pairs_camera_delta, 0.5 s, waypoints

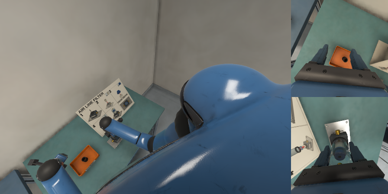R -236 289 817, 0 60 80, 83 45 -34, 58. L -498 381 618, -47 37 80, 36 -74 56, 69. Base. Camera 1763, 0 -60 -80

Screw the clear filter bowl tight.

R: position x=+0 y=+1 z=+0 rotation rx=+0.0 ry=-22.2 rz=-29.6 grip=-40 | base forward=+0 left=+0 turn_left=+0.0
